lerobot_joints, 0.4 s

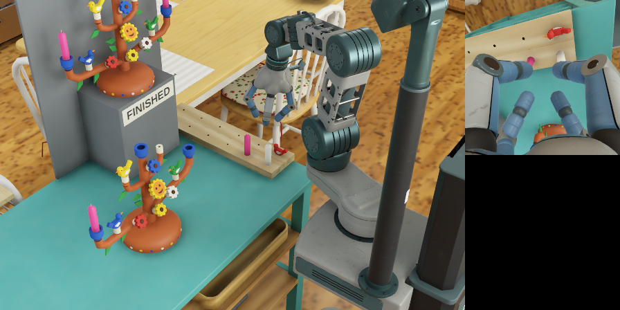R joints 21 5 -20 132 -15 64 -132, 450 -122 1013, 11 7 -99, -49 87 1, 41, tips 0 -30 157, 30 0 157, 0 30 157, -30 0 157. Torso joints 574. Base. Camera -417 1143 2072, 49 -62 -62, -79 -61 -1
{"j1.pos": 21.4, "j2.pos": 4.7, "j3.pos": -19.8, "j4.pos": 131.8, "j5.pos": -14.6, "j6.pos": 63.6, "j7.pos": -132.3, "grip.pos": 26, "thumb_x.pos": 0.0, "thumb_y.pos": -30.3, "thumb_z.pos": 156.8, "index_x.pos": 30.3, "index_y.pos": 0.0, "index_z.pos": 157.3, "middle_x.pos": 0.0, "middle_y.pos": 29.9, "middle_z.pos": 157.2, "ring_x.pos": -30.0, "ring_y.pos": 0.0, "ring_z.pos": 157.2, "t1.pos": 574.5, "forward.pos": 0.0, "left.pos": 0.0, "turn_left.pos": 0.0}

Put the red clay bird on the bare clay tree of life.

{"j1.pos": 24.1, "j2.pos": -2.1, "j3.pos": -11.7, "j4.pos": 140.2, "j5.pos": -0.6, "j6.pos": 51.1, "j7.pos": -154.0, "grip.pos": 26, "thumb_x.pos": 0.0, "thumb_y.pos": -31.0, "thumb_z.pos": 156.8, "index_x.pos": 31.0, "index_y.pos": 0.0, "index_z.pos": 157.3, "middle_x.pos": 0.0, "middle_y.pos": 29.9, "middle_z.pos": 157.2, "ring_x.pos": -30.6, "ring_y.pos": 0.0, "ring_z.pos": 157.2, "t1.pos": 574.5, "forward.pos": 0.0, "left.pos": 0.1, "turn_left.pos": 0.0}
